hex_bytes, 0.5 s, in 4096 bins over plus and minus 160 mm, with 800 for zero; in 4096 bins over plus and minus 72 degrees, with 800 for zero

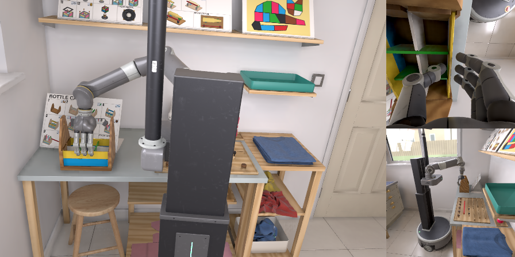R -456 705 1332, 0 99 -10, 11 -10 -99, 20, tips 0 -23 176, 30 20 178, 0 20 178, -30 20 178. Base. Camera 814, 3 38 92, 100 -9 0

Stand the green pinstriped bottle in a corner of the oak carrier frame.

81E7DC6397F67F088DDDC800800800800800800800800800800800800800800800
